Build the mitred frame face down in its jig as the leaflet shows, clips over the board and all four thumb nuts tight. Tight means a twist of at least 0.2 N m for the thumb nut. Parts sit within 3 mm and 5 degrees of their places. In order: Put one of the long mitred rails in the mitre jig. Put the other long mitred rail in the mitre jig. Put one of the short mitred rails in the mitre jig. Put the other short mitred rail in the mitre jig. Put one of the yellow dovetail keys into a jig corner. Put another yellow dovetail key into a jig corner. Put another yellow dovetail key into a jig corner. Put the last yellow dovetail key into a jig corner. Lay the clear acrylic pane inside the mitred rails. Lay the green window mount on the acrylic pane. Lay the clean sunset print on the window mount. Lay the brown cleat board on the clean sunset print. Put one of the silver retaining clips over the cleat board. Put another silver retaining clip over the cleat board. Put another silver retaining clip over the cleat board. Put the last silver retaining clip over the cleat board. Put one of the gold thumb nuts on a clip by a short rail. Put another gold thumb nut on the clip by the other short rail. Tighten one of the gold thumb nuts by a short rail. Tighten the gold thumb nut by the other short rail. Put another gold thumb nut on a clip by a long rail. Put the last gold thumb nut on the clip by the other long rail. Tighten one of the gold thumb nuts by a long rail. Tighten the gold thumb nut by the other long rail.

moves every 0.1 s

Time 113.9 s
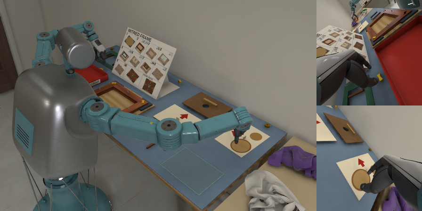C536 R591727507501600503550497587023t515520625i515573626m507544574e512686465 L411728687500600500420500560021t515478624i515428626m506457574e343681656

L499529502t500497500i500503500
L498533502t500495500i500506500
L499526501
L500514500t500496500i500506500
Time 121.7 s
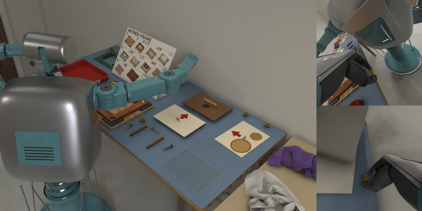C536 R535740651499600503474497597010t515529624i516564625m507544573e515689562 L368726599500600500432500574010t516471624i516437625m507455563e288672598

Rm500500497
Rm500500497
Rm500500497
Rm500500497
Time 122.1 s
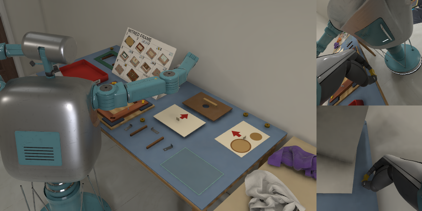C536 R535740651499600503474497597009t515530624i516564625m507544569e515689562 L368726599500600500432500574010t516471624i516437625m507455563e288672598

Rm500500497
hold
R500498500m500500497
R501495499
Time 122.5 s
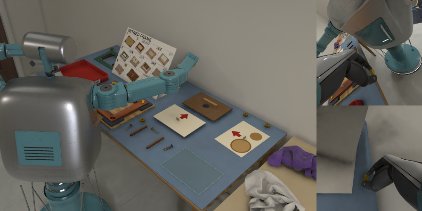C536 R535740651499600503474497597009t515530624i516564625m507544565e515689562 L368726599500600500432500574010t516471624i516437625m507455563e288672598

R505490494
R511486485m500501498
R518480474
R523474464
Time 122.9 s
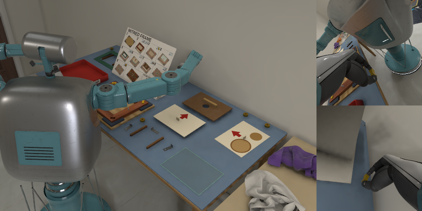C536 R540733643499600503474496597010t515530624i516564625m507545563e517688557 L368726599500600500432500574010t516471624i516437625m507455563e288672598

R520474467
R510479482
R502487496
R500494501
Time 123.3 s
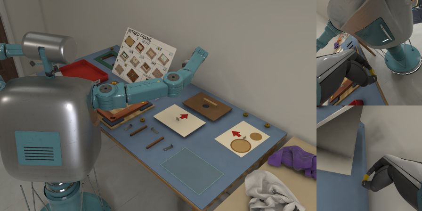C536 R544725636499600503474496597010t515530624i516564625m507545563e519686551 L368726599500600500432500574010t516471624i516437625m507455563e288672598

hold
Lt500488497
hold
B500500499
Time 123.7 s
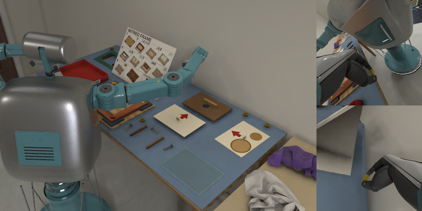C536 R544725636499600503474497597010t515530624i516564625m507545563e519686551 L368726599500600500432500574010t515471624i516437625m507455563e288672598

B500503494
B500507484
B501512472
B501517461
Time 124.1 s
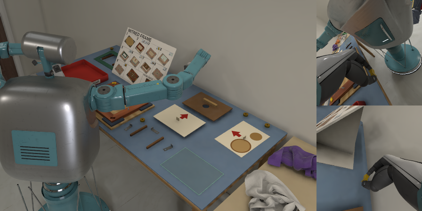C536 R549725626499600503480497598010t515530624i516564625m507545563e518686545 L371726600500600500437500578010t515471624i516437625m507455563e290672603

B501522451
B501526443
B502529436
B503531430
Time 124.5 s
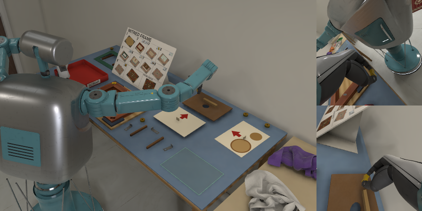C536 R557725596500600503498497600010t515530624i516564625m507545563e513686524 L378726603500600500452500588010t515471624i516437625m507455563e298672618

B503532425
B503533423
B503534423
Rt502512497 B503533424
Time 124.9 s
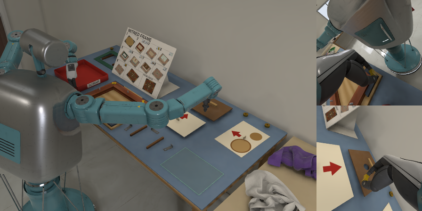C536 R560725556501600504522496598010t515530624i516564625m507545563e501686496 L387726604500600500474500596010t515471624i516437625m507455563e313672638

B502532427
B502530432
B502527438
B502523446
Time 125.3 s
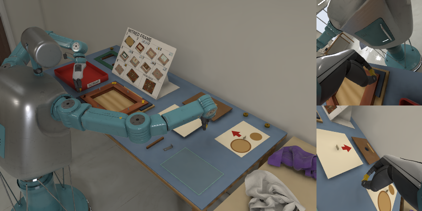C536 R556725521501600503541496591010t516530624i516564625m507545563e484686473 L396726603500600500494500600010t515471624i516437625m507455563e331672652

B501519456
B501515466
B500510477
B500505488
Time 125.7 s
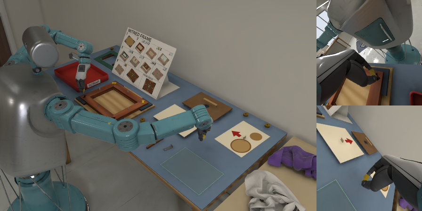C536 R551725506502600503549496587010t516530624i516564625m507545563e474686463 L400726602500600500503500600010t515471624i516437625m507455563e341672657

hold
hold
hold
hold
